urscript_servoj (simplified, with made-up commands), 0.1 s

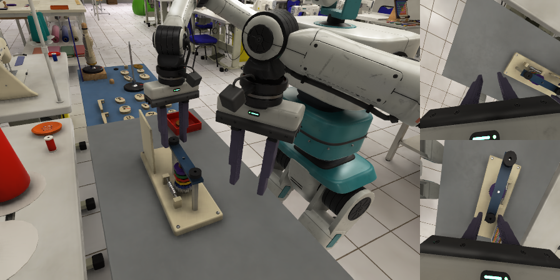R joints 121 16 -123 89 -58 70 140, 482 -78 144, 0 0 -100, 99 14 1, 44. L joints 103 46 -85 105 -77 101 -85, 434 206 206, 0 1 -100, 57 -82 0, 44. Torso joints 342. Base. Camera 673 502 532, -39 -75 -54, -90 44 4
right: servoj([2.1172, 0.2827, -2.1543, 1.5502, -1.0044, 1.2177, 2.4396])
right: rq_move(166)
left: servoj([1.8054, 0.8048, -1.4898, 1.8337, -1.3503, 1.7711, -1.4796])
left: rq_move(168)
set_torso([0.342])
set_base([0.000, 0.000, 0.0000])

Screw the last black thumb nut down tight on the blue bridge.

right: servoj([2.1292, 0.2815, -2.1440, 1.5388, -0.9927, 1.2378, 2.4339])
set_base([0.000, 0.000, 0.0001])
